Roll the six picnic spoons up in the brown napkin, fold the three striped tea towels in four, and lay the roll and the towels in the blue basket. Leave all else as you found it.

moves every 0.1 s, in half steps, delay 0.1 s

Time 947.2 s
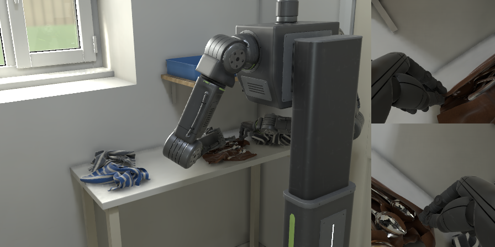C517 R562642666476586545460450576000t515540604i522539604m505541606r492536547l482535543e645606590 L522643641502584555535551421000t513464605i522457606m505457606r489462602l476460592e498603531

R506512489 L506512489
L504506493
hold
R501500499
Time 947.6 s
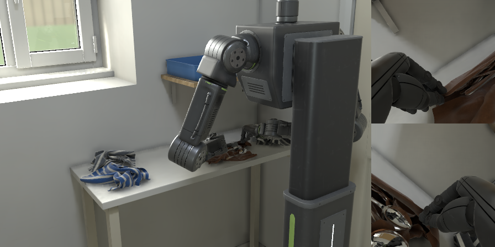C517 R563645664474584548460446574000t515540604i522539604m505541606r492536547l482535543e645606585 L523645639500581558534555424000t513464605i522458606m505457606r489462602l476460592e501605529

hold
hold
hold
R506500495 L502500493
R509502489 L506504489
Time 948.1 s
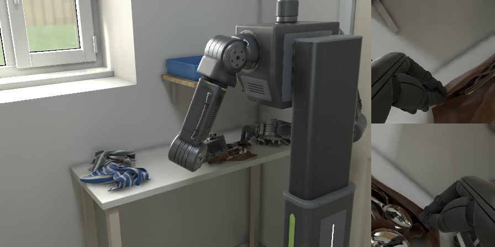C517 R563645664474584548460446574000t515540604i522539604m505541606r492536547l482535543e645606585 L523645640500581558534555424000t513464605i522458606m505457606r489462602l476460592e501605529

R512504486500498500500e513496493 L508506485
R512504486e513496493 L508508485
R512506486e513496496 L506510486499500499500
R512508489496500498500e510496499 L506510489496500498500
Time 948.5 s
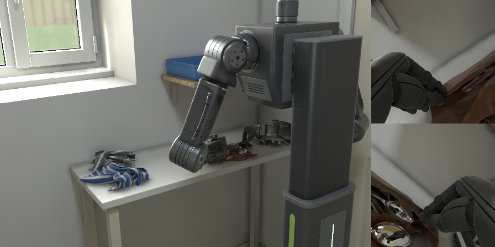C517 R564645663473584547459446573000t515540604i522539604m505541606r492536547l482535543e647606584 L524646638500581558534555424000t513464605i522457606m505457606r489462602l476460592e502605527

R510512490493500496500e511496506 L505510490492500497500
R509512492492500494500e510496510 L503510492492500497500
Re508498509
R504504496 L502504496
